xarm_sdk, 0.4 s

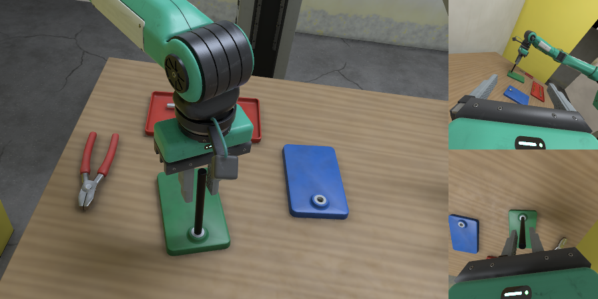R 754 -174 127, 0 0 -100, 42 -91 0, 26. L 655 271 239, 19 -98 -7, -93 -20 32, 110. Camera 1148 -179 613, -69 5 -72, -1 100 8
right.set_servo_cartesian([754.1, -174.4, 126.5, 180.0, 0.2, 24.7])
right.set_gripper_position(204)
left.set_servo_cartesian([655.0, 270.8, 238.9, 102.3, -71.0, -1.0])
left.set_gripper_position(850)

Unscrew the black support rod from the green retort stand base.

right.set_servo_cartesian([753.4, -173.4, 127.8, 179.9, -0.2, -10.1])
left.set_servo_cartesian([654.8, 271.2, 239.0, 102.4, -71.0, -1.1])
